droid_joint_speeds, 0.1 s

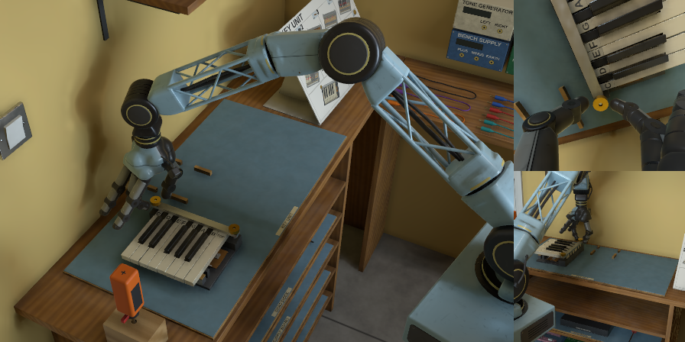R joints -4 51 29 71 -25 63 -46, 834 283 81, 0 1 -100, 15 99 1, 34, tips 0 -29 176, 30 123 159, 0 28 178, -30 122 160. Torso joints 445. Camera -124 1021 1223, 49 -57 -67, -76 -65 0

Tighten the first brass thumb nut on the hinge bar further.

[0.16, 0.10, 0.33, -0.04, -0.26, 0.13, -1.42, 0.78, 0.000, 0.000, 0.000, 0.000, 0.000, 0.000, 0.000, 0.000, 0.000, 0.000, 0.000, 0.000, 0.000]
